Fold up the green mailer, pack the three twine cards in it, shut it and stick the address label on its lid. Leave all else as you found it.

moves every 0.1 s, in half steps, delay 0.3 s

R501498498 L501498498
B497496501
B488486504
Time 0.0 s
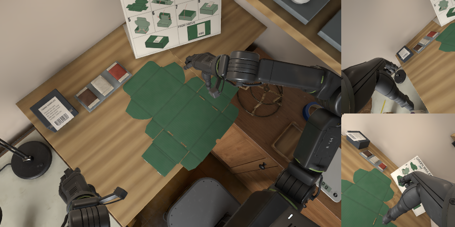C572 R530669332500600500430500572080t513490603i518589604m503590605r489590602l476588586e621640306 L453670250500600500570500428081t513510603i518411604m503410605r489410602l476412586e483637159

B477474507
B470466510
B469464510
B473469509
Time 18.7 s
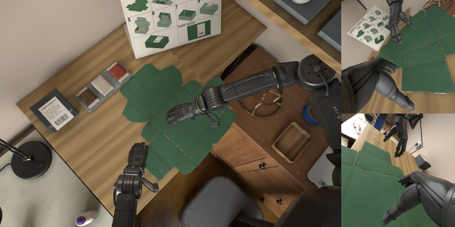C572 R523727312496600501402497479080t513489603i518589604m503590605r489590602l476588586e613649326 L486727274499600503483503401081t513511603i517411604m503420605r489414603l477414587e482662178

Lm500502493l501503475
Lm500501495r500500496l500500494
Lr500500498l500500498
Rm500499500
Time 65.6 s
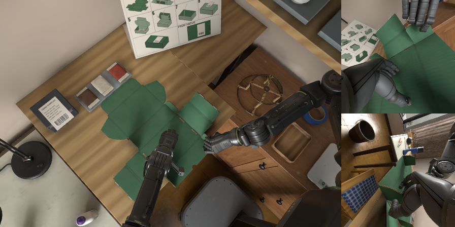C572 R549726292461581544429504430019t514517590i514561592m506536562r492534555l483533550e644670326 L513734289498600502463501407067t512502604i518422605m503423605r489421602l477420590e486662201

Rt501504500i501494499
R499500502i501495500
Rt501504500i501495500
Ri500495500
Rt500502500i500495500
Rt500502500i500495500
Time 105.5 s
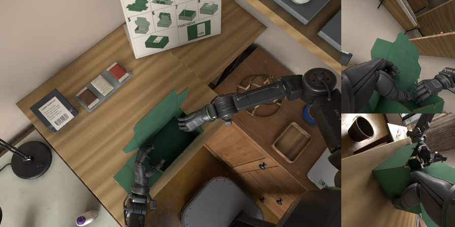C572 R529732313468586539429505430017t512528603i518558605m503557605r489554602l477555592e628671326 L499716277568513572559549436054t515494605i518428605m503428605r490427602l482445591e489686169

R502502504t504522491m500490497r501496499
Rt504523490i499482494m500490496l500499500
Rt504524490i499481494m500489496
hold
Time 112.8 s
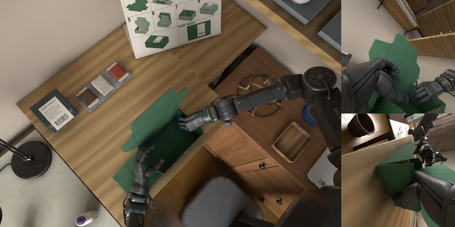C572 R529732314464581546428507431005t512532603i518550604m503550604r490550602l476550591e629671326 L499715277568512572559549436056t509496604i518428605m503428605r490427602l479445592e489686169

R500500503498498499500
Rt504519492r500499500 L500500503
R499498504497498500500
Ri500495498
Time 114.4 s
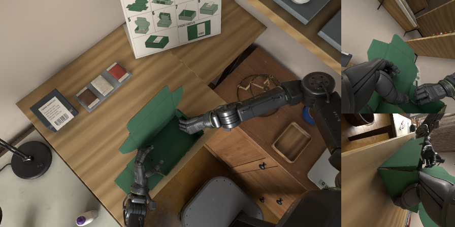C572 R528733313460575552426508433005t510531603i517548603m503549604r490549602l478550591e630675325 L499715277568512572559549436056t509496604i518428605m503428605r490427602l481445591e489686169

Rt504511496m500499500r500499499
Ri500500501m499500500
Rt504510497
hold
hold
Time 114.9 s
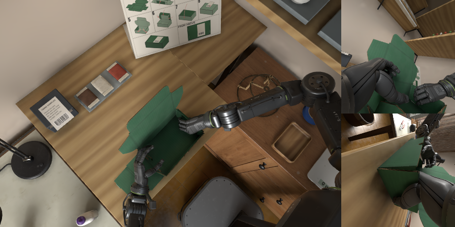C572 R528733313460576552426507433007t510530603i517549604m503550604r490549602l477551591e630675325 L499715277568512572559549436056t509496604i518428605m503428605r490427602l481445591e489686169

R507520504t504518493i500496498m501498499r500498499
R507512504t506528486i500490495m501495498r500497499l500499500
Rt506529485i499489495m501494498
Rt506530484i499488495m500493497
Rr500496499
hold
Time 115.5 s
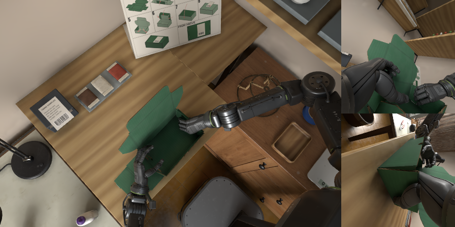C572 R528733313460576552426507433004t511531603i518548603m504549604r490549602l477551591e630675325 L499715277568512572559549436056t509496604i518428605m503428605r490427602l481445591e489686169

R506518502
R506522502r501495498
R506524502t506530484l500499500
R507528504
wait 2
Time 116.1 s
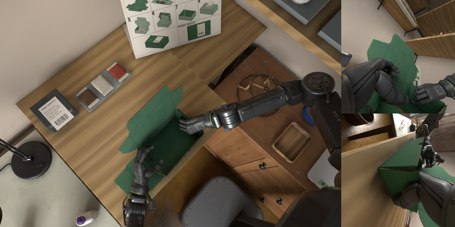C572 R528733313460575552426507433004t511532603i517548603m503549604r489549602l477550591e631675325 L499715277568512572559549436056t509496604i518428605m503428605r490427602l481445591e489686169

hold
R504510501504498508500t505523489i500492496m500495498r500497499
R501494498502500504500t502508497i500497499m500498499r500499500
R500492500t500499500i500501500m500501500r500501500l500501500
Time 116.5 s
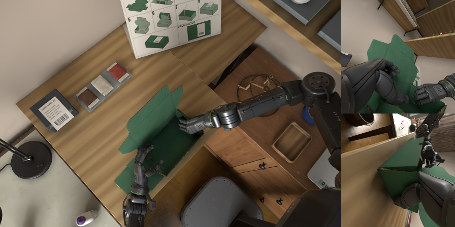C572 R528733313460576552426507433004t510532603i517548603m503549604r490549602l477549591e630675325 L499715277568512572559549436056t509496604i518428605m503428605r490427602l481445591e489686169

R501492498t500499500i500501500m500501500r500501500l500502500
Rt500498500i500502500m500502500r500502500l500503500
Rt500498500i500502500m500502500r500502500l500503500
Rt500497500i500503500m500504500r500504500l500504500
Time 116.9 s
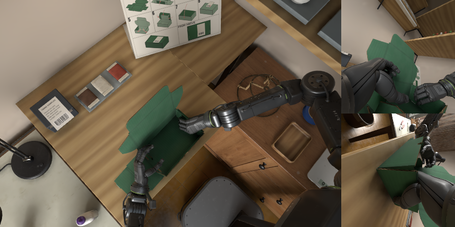C572 R528732313461577551426507433007t510530603i517549604m503550604r489550602l477550591e631675325 L499715278568513572559549436056t509496604i518428605m503428605r490427602l481445591e489686169

Rt500497500i500503500
Rt500497500
hold
hold
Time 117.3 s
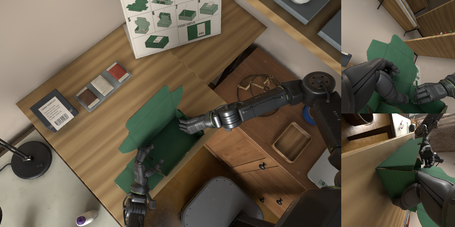C572 R528732313459575552426506433012t510527603i517552604m503553604r489553602l477553591e631675325 L499715277568512572559549436056t509496604i518428605m503428605r490427602l481445591e489686169

Ri499499500m500499500
hold
R502502501t500501499
R500502503i500498499
hold
Rt502497501i501503501m501501501l500502500
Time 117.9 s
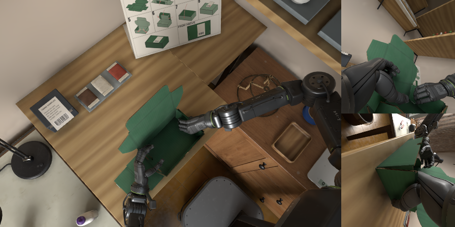C572 R528731313459575552426506433017t510525603i516555604m503554604r489555602l477555591e631675325 L499715277568512572559549436056t509496604i518428605m503428605r490427602l481445591e489686169

Rt503502501i501501501m501500501r500497500l500499500
Rt503508499i501498500m500499500
Rt502513497i500494499m500497499
Rt500506498i500497499m500498499r500497499 L503504500
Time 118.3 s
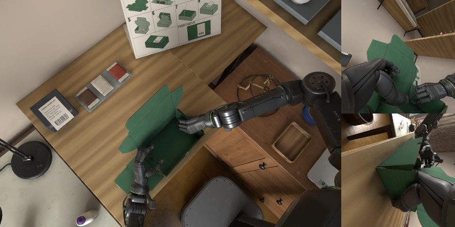C572 R528732313459575552426506433019t512524603i517556605m504555605r489554602l477556591e631675325 L499715277568512572559549436056t509496604i518428605m503428605r490427602l481445591e489686169

R501498498t499501500i500498500m500498500l500498501 L503508500
R501496498t498498500i500500501m500499500 L503512500
Rt498497501i500501501l500498500 L503516500
Rt499498501r501499500l500498500 L501514498
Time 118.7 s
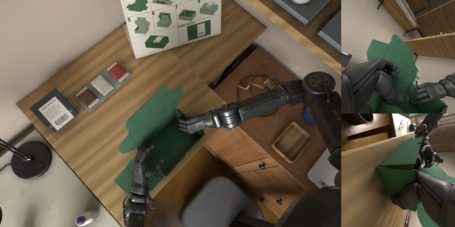C572 R528732313459575552426507433010t513530603i517553604m503553604r489552602l477554591e631675325 L499715277568512572559549436056t509496604i518428605m503428605r490427602l481445591e489686169

L501512498
Rt502499501
Rm500499500r500499500l500499500
hold
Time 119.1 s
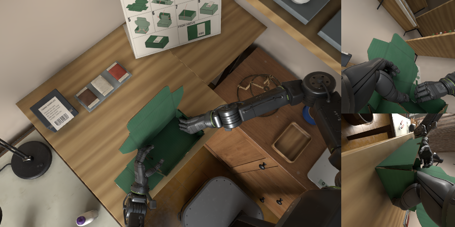C572 R528731313459575552426506433014t511527604i517554605m503553605r490552602l477551592e631675325 L499716277568513572558550436055t510495605i518428605m503428605r490427602l484444591e489686169

Rl500499500
Rt499500500
hold
L503506500495498490500
L500500503486496480500
L504498498481496476500
L513498488
L520504480498500496500
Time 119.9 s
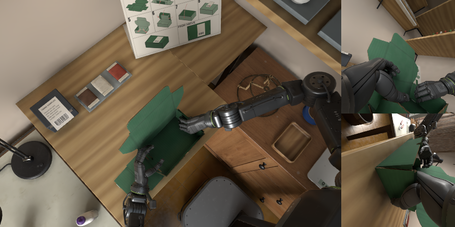C572 R528731313459575552426506433015t512526604i517554605m503553605r490552603l477550592e631675325 L499716277568513572559549436055t510495605i518428605m503428605r490427602l485444591e489686169

L519510484509502508500
hold
hold
L505508497l497502500
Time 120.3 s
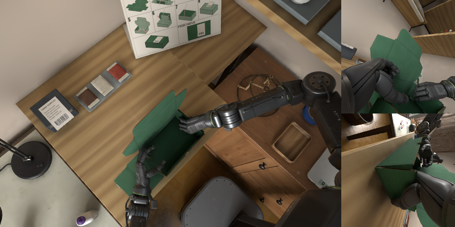C572 R528731313459575552426506433014t512526604i517554605m503553605r490552603l477550592e631675325 L501716276568513572563540434056t509496604i518428605m503428605r490427602l483444591e490685165

Lt497503499
L501498498500500500500
hold
hold
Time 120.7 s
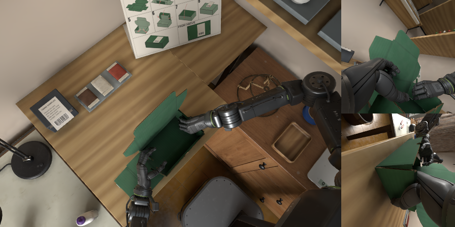C572 R528731313459575552426506433014t512526604i517554605m503553605r490552603l477550592e631675325 L501716275568513572561544434054t511494605i518428605m503428605r490427602l482444591e490685166

L503500500t498501500
hold
hold
L505510497507500504500
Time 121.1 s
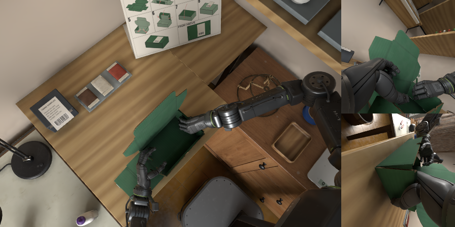C572 R528731313459575552426506433014t512526604i517554605m503553605r490552603l477550592e631675325 L501716275568514572561544434056t509497604i518428605m503428605r490427602l481445591e489685165

L505518494512502505500
L507518495512502505500
L505518497
L506516500504500501500
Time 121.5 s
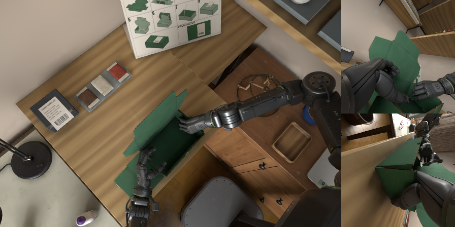C572 R528731313459575552426506433014t512526604i517554605m503553605r490552603l477550592e631675325 L501716275568513572561545434056t509497605i518428605m503428605r490427602l480445591e490685166

L503516503504498501500
L500518506506498502500
L499518504
L500516503506500500500
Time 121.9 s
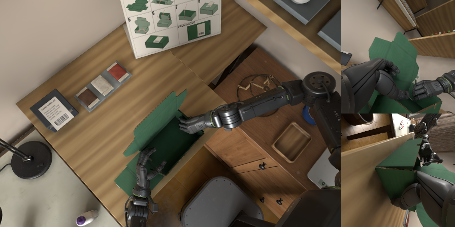C572 R528731313459575552426506433014t512526604i517554605m503553605r490552603l477550592e631675325 L501716275569513572558549435050t513491606i518428605m503428605r490427602l481445591e490686167

hold
hold
hold
Rt501507498i500496499m500497499r500498499
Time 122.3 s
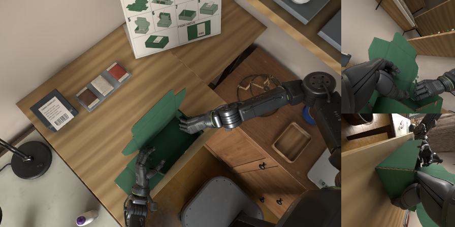C572 R528731313459575552426506433014t512526604i517554605m503553605r490552603l477550592e631675325 L500717276568514572557551436050t513491606i518428605m503428605r490427602l484445591e490687168

Rt502519493i500490497m500494498r500497499
Rt504529486i500485494m500491496r500495498
Rt504527485i499486494m500491496r500494498
Rt504527486i499487495m501491497r500495498l500499500 L504514498
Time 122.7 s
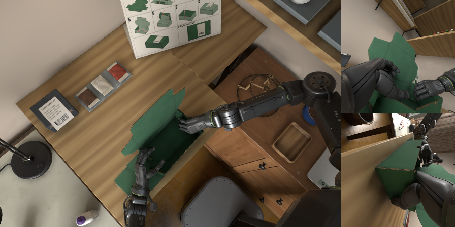C572 R528731313459575552426506433010t512529604i517552605m503552605r490551602l477550592e631675325 L500717276569514572557552436050t513491606i518428605m503428605r490427602l485444591e490687168

Ri499487495m501491497l500498500
hold
hold
Rl500498499
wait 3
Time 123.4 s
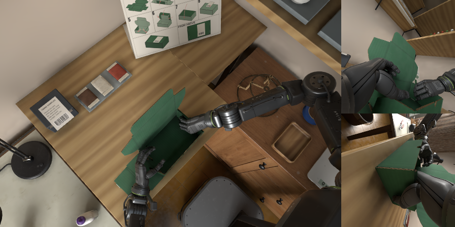C572 R528731313459575552426507433004t512532603i517548604m504549605r489550602l476549592e631675325 L500717276569514572557552436050t513491606i518428605m503428605r490427602l485444591e490687168

hold
R498498499
hold
Rt503527485m500492496l501499500
R500498497
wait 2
R498508496499496502500t503526486i500489495
R500518494499492502500t502524488i500490496r501496499
R500524494499492502500t502523489m501493497
R500528494500494503500t502523489i500492497m501494497r501497499
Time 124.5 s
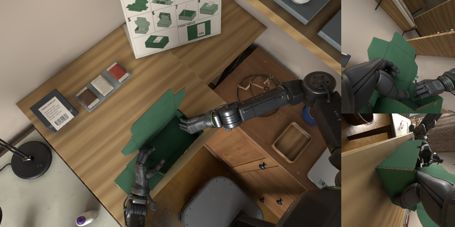C572 R528731313459575552426507433004t512532603i517548604m503549604r489550602l477549592e631675325 L500717276569514572557552436050t513491606i518428605m503428605r490427602l485444591e490687168

R501532496505496504500t505524489i500492497m501496498
R500536497506498508500t506524489
R501536498506498508500r500499500
hold
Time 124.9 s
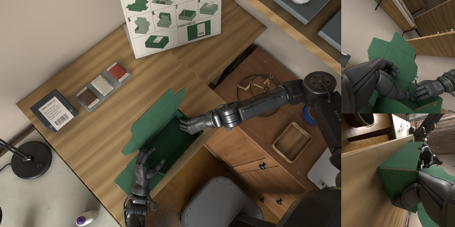C572 R528732312457575550428506431004t509530603i517546603m504547603r490547601l477548592e631675325 L500717276569514571557552436050t512491606i518428605m503428605r490427602l484444591e490687169

R500534500t507524489
hold
R497502503500500500500m500498499r500499500 L497502503500500500500
hold
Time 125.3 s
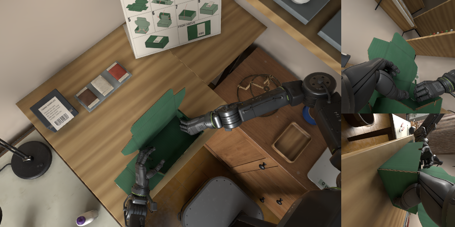C572 R528732312458575551428506431004t508529603i517545603m504546603r490547601l477548592e630675325 L500717276569514571556552436050t512490606i518428605m503428605r490427602l484444591e490687169

R496502502
Rt507523490m500497499r500498499 Lt496501499
Ll495502500
R498508499503498505500t505520492i500494497 Lt497499500
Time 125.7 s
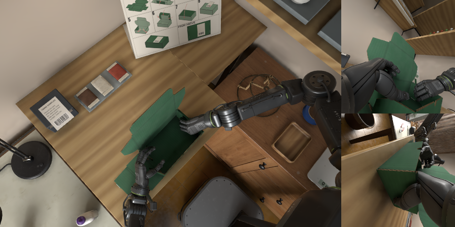C572 R529732312460577549428507431004t508530603i517546603m504547603r490547602l477548592e630674326 L500717276569515571556551435053t511494605i518428605m503428605r490427602l484444591e489686169

R497516500505496504500t504518493i500496498m500498499 L500506497l496503500
R497520500506496505500t504517494r500499500
R497524500506498505500t504517494i499497499
R497526500505498507500t505517494i499498499m500499500
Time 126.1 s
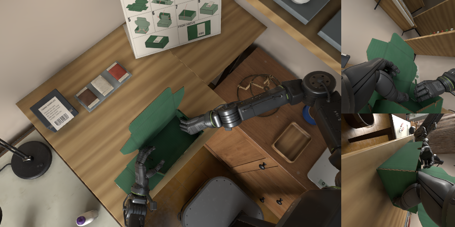C572 R528732312458576550428506431004t509529603i518546603m504547603r490547601l477548592e630675326 L500716276569515571556552435054t510494605i518428605m503428605r490427602l483445591e490686168

Rt505516494
Rt505516495
Ri500499500m499500500
Rt505516495
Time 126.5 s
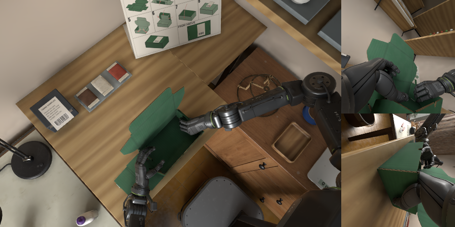C572 R528732312457574551428506431005t509528603i517546603m504547603r490547602l477548592e630675325 L500716276569514571556552436053t509494605i518428605m503428605r490427602l483445591e490686169

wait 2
R499512504t503508498
R500502506505498504500t500500501i500500499
R500502506t500499500i500501500m500501500r500501500l500501500
Ri500501500
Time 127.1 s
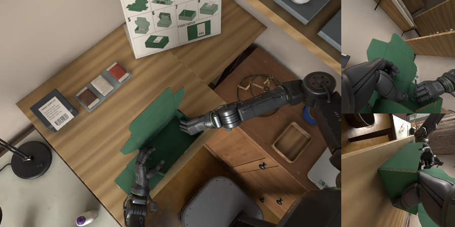C572 R528732312457575550429506430006t509528604i517546603m503547604r490546601l477548592e630675326 L500716276569514571556552436053t509493605i518428605m503428605r490427602l483445591e490686169

Rt500500499m500501500r500501500
Rl500501500
R502508504
R502512504
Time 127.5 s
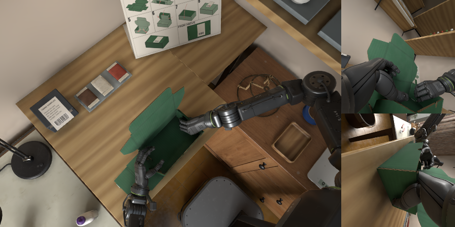C572 R528732312457575551429507430009t509526604i517547603m503548604r490547602l477548592e631674326 L499716276569514571556552436053t509493605i518428605m503428605r490427602l484446591e490686168

R502514504
R502516504
R503516505t500501500
R503516505
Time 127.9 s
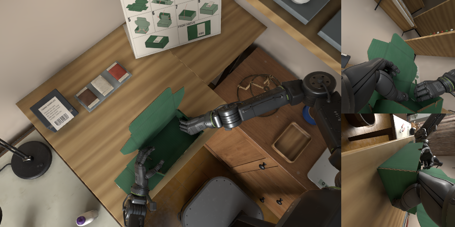C572 R528732312456574551429506430009t509526603i517548603m503548604r490548602l477549592e631675325 L499716276569514571556552436053t509493605i518428605m503428605r490427602l484446591e490686168

Rt500502500
hold
R502516507502500504500
hold
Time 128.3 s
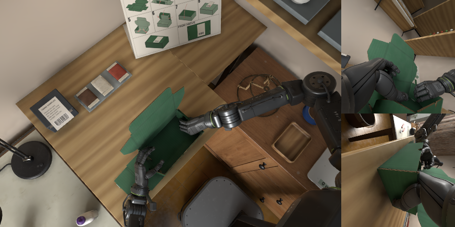C572 R528732312457575550429507430009t509526604i517548603m503548604r490548602l477549592e631674326 L499716276569514571556552436052t509493605i518428605m503428605r490427602l484446591e490686169

hold
Rt504500501i500503502m501500502r500498501l500497500
Ri500501502m501498502r500496501l500495500
Rm500497501r500496500
Ri500496500m500495500r500500499l500497500
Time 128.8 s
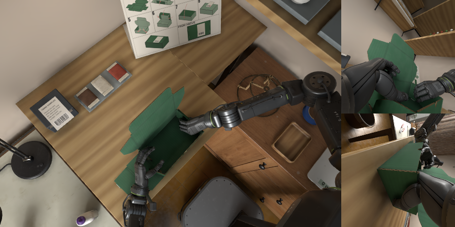C572 R528732312457575550429506430010t509526604i517548604m503548604r490547602l477549592e630674326 L499716276569514571556552436052t509493605i518428605m503428605r490427602l484446591e490686169

Ri500495500m500499500
Ri500495500
Rt501503500i500498500m500498499
Rt502513497i500495498m500495498
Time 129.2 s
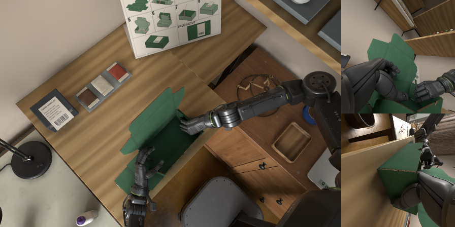C572 R528732312457575550429506430009t512525605i517547605m503546606r489546602l477544592e630674326 L499716276569514571556552436052t509493605i518428605m503428605r490427602l484446591e490686169

Rt503522492i500490495m500492497r500498499l500499499
Rt503528488i499487494m501491496
Ri499488494
hold
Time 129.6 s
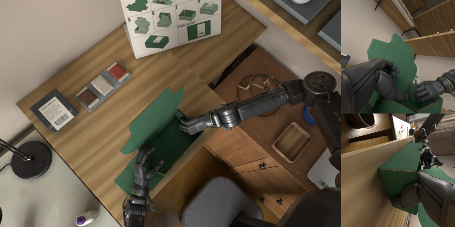C572 R528732312457575550429506430006t512527605i517546606m503546606r490546602l477544592e630674326 L500716276569514571556552436052t509493605i518428605m503428605r490427602l484446591e490686169

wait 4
R503518505t503523490i499490495
R503520505t503522491i499491496m499493496
R503524505t503521492
R503526505t503520492
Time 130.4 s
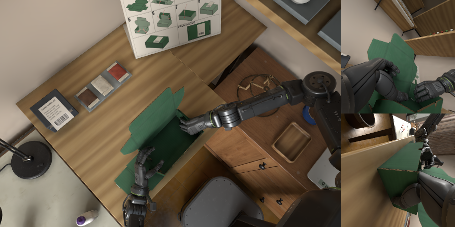C572 R528732312457575550429506430004t512528604i517545605m504545606r489546601l477544591e630674326 L500716276569514571556552436052t509493605i518428605m503428605r490427602l484446591e490686169

Rt503519493i500492497m501494497
Rt503519493
Rl501500500
R502524507t503518493
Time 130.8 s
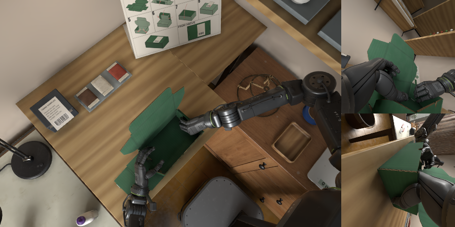C572 R528733312458576550429506430004t512528604i516545605m502545605r489546601l477544591e630674326 L500716276569514571556552436052t509493605i518428605m503428605r490427602l483446591e490686169

hold
hold
Rt504526489i500488495m501492496 L500476497t499501500l498501500
Rt505528487i500487494m501491496 L495450490497498503500t500501500l500499500
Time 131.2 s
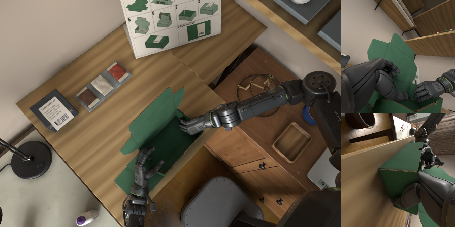C572 R528733312458576550429506430004t511528604i516545605m503545605r489546601l477545591e630674326 L500716276569514571556552436052t509493605i518428605m503428605r490427602l483446591e490686169

L478444471494492516500i500499500m500499500r500499500
Rt505528487 L460462451490488528500t502508500i500491500m500491500r500491500l499489501
L448480440486484538500t503515499i500489501m500486500r500487500l496480501
Rm500491495 L449492443485484542500t503514498i500487499m500485500r500487500l496477499
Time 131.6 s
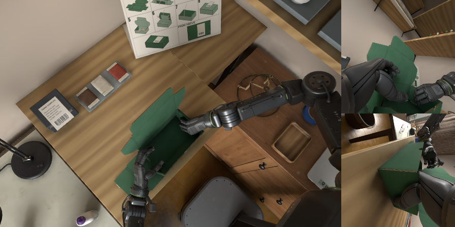C572 R528733312458576550429506430004t511528604i516545605m504545606r489546601l477545591e630674326 L499712275568516572556552435053t508494605i518428605m503428605r490427602l483446591e489684167

L463520466491490545500t503509498m500490500l497482496
L482544493499498544500t502505499i500495499r500495500l498489496
L503544515504502529500r500497500l498494497
L516526527503502515500l498494497
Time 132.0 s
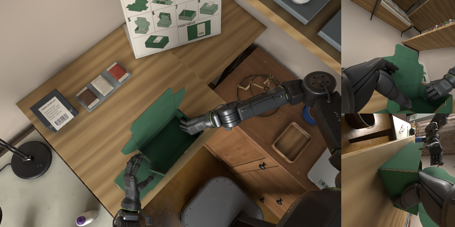C572 R528733312458576550429506430004t511528604i516545605m504545606r489546601l477545591e630674326 L490709264553538575548560436081t512508604i518415606m503412606r490413602l479422590e489675153

L525508529l498495497
L527502530
L528502532
L528500526500498503500
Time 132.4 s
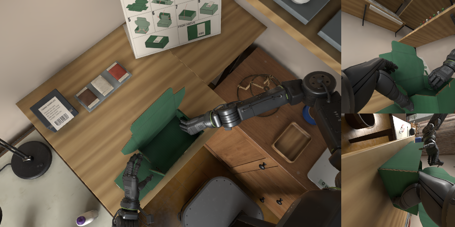C572 R528733312458576550429506430004t511528604i516545605m504545605r489546601l477545591e630674326 L490715267549543576539567437081t513511603i518411604m503410606r490410602l478416588e489679156

R500514503505500504500 L529492496503494524500e508506478
R500506503 L534486460507488548500e521502439
R510504513 L543484434508484565500e531500414
R524504528503500505500 L555486423506482570500
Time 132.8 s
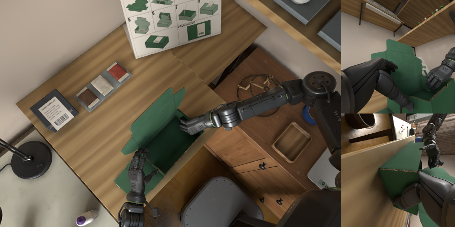C572 R528733312458576549429506430004t511528604i516545605m504545605r489546601l477545591e630674326 L495715271548544576538568437081t513511603i518411604m503410606r490410602l477415587e489681158

R536506541 L571490419500480571500
R542506543 L579494423496480567500
R532506533t503527487i500485493r501498500 L562498445495488549500
L533500473
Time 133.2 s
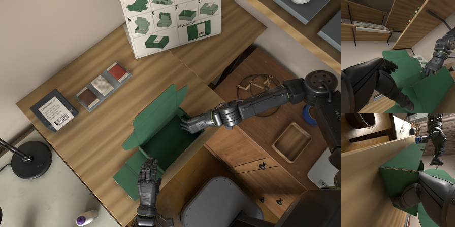C572 R531732315457575550429506430004t513529604i516546605m504545606r489545601l478544591e634673326 L502713259517555582513581442081t513511603i518411604m503410606r490410602l477415587e496682141

hold
hold
L502500501500500500500
L503500500
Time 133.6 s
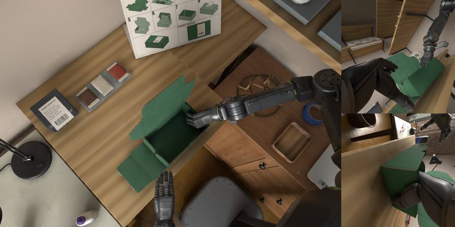C572 R534732318457575550429506430004t513529604i517546605m504545606r490544601l478544591e637671326 L510713252500559581499581441081t513511603i518411604m503410606r490410602l477415587e501682133

hold
L501502498t500497501i500507502m500503500r500503500l500503502
Rt501526487r500498499 L491508492t500492501i500513501m500508499r500508500l500508504
L480514483501500498500t500489501i500515501m500511500r500512500l500511504
